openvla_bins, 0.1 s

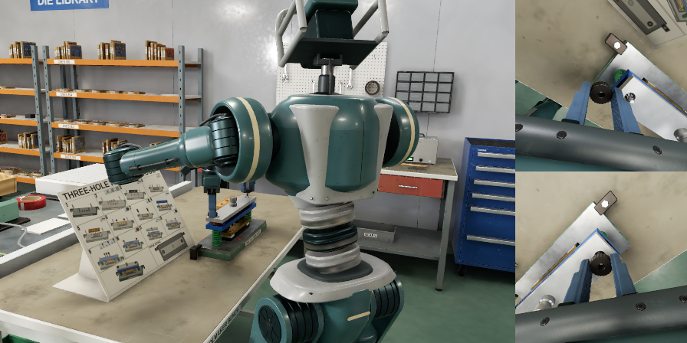R -37 63 1629, -2 98 21, 77 -12 63, 27. L -137 123 1341, -2 98 21, -6 -21 98, 29. Base. Camera 561, 2 -98 -21

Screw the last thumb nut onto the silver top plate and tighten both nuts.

128 128 128 128 128 128 0 129 124 137 129 109 125 0 128 128 128
